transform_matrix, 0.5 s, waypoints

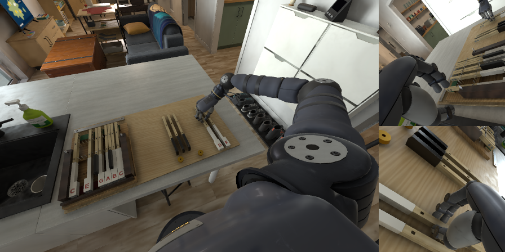R 470 -369 941, 0 3 -100, 19 98 3, 7, tips 15 36 124, 24 57 125, 7 58 125, -10 40 59, -21 40 53. L 520 381 1132, 16 -41 -90, -32 84 -44, 27, tips 15 -26 124, 24 -68 125, 6 -68 125, -10 -40 66, -21 -39 60. Base. Camera 113 -42 1497, 51 -34 -79, -55 -83 0
right matrix: -0.981 0.193 0.004 0.470 0.193 0.981 0.033 -0.369 0.002 0.033 -0.999 0.941; gripper: 0.007; thumb: 0.015 0.036 0.124; index: 0.024 0.057 0.125; middle: 0.007 0.058 0.125; ring: -0.010 0.040 0.059; little: -0.021 0.040 0.053
left matrix: -0.934 -0.322 0.156 0.520 -0.358 0.841 -0.407 0.381 0.000 -0.436 -0.900 1.132; gripper: 0.027; thumb: 0.015 -0.026 0.124; index: 0.024 -0.068 0.125; middle: 0.006 -0.068 0.125; ring: -0.010 -0.040 0.066; little: -0.021 -0.039 0.060
base: 0.000 0.000 0.000

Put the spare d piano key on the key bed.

right matrix: -0.981 0.193 0.005 0.475 0.193 0.981 0.033 -0.347 0.001 0.033 -0.999 0.966; gripper: 0.000; thumb: 0.017 0.048 0.119; index: 0.023 0.051 0.123; middle: 0.006 0.052 0.122; ring: -0.010 0.041 0.057; little: -0.021 0.041 0.051
left thumb: 0.015 -0.026 0.125
